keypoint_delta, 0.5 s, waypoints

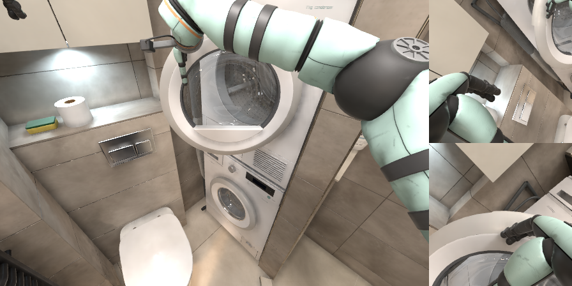R -85 134 510, -7 92 37, -17 -38 91, 81, tips 13 -10 103, 18 90 104, 3 89 105. L -331 6 320, 0 100 0, -3 0 -100, 81, tips 13 10 103, 18 -89 104, 3 -89 105. Camera 1546, 0 60 80, 100 0 0

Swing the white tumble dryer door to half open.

R500500497502500504502498503t500500500i500500500m500500500 L500500500499500500499500500
